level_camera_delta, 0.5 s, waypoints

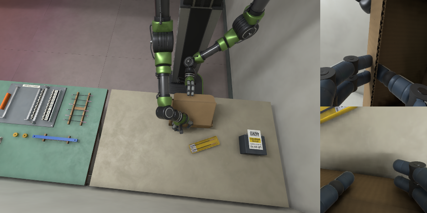R 132 935 212, 21 96 -17, -98 19 -9, 49, tips 0 -34 145, 12 33 146, -12 33 146. L 170 823 383, -8 -33 -94, -3 94 -33, 0, tips 0 6 145, 12 -8 146, -12 -9 146. Base. Camera 995, -1 94 35, 100 1 0

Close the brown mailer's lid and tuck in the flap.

R500501502500499500501t500500500i500500500m500500500 L499512488504500499500t500480488i500518491m500522489 B500500500
